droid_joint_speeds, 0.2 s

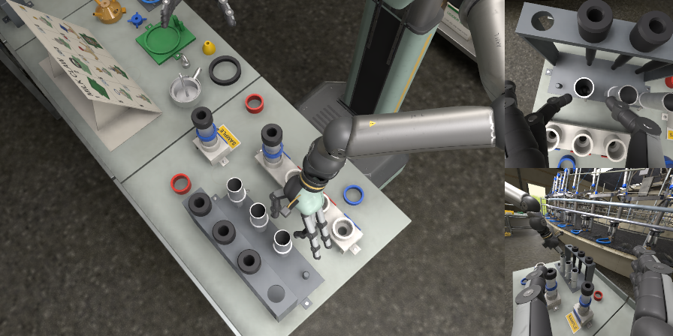R joints 4 29 22 137 -67 -2 143, 500 -150 399, 62 78 -7, 77 -60 21, 126, tips 0 -75 145, 23 74 147, 0 74 147, -23 74 147. L joints 106 50 -121 107 -54 -21 -122, 627 291 180, 49 5 -87, 10 -100 0, 51, tips 0 35 145, 23 -102 129, 0 -33 146, -23 -103 129. Torso joints 831. Base. Camera 833 502 1256, -20 -32 -93, -76 65 -6

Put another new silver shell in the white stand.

[0.00, 0.00, 0.00, 0.01, 0.00, 0.00, 0.00, 0.00, 0.000, 0.000, 0.000, 0.000, 0.000, 0.000, 0.000, 0.000, 0.000, 0.000, 0.000, 0.000, -0.05, 0.04, -0.01, -0.12, 0.08, 0.05, -0.09, 0.60, 0.000, 0.000, 0.000, 0.000, 0.000, 0.000, 0.000, 0.000, 0.000, 0.000, 0.000, 0.000, 0.000, 0.000, 0.000, 0.00]
